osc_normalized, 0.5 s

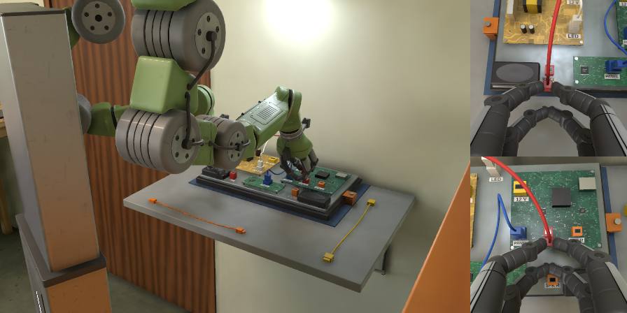R 548 15 90, 40 17 -90, 39 -92 0, 4, tips 19 -8 145, 18 12 146, -18 5 145, -18 -4 145. L 387 170 89, 41 17 -90, 39 -92 0, 6, tips 18 9 146, 18 -13 146, -18 -5 145, -18 5 145. Base. Camera -249 -852 618, 51 77 -38, 83 -55 0

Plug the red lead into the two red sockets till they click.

[-0.002, -0.002, 0.000, 0.000, 0.000, 0.000, 1.00, 0.000, 0.000, 0.000, 0.000, 0.000, 0.000, 0.000, 0.000, 0.000, 0.000, 0.000, 0.000, 0.097, 0.030, -0.028, 0.035, -0.072, 0.000, 1.00, 0.000, 0.000, 0.000, 0.000, 0.000, 0.000, 0.000, 0.000, 0.000, 0.000, 0.000, 0.000, 0.000, 0.000, 0.000]
